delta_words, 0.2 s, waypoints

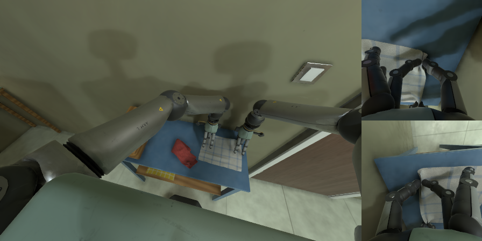R 376 703 386, 0 100 0, -24 0 -97, 0, tips 0 -11 144, 23 89 140, 0 7 145, -23 86 141. L 185 704 430, 0 100 0, 23 0 97, 0, tips 0 10 145, 23 -87 140, 0 -8 146, -23 -87 140. Base. Camera 728, 0 79 62, 100 0 0

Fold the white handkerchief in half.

R away 2 open 38t500482502i500511492m500521502r500516489 L away 3 tipaway 0 open 38t500519500i500488491m500480500r500488491 B500500500
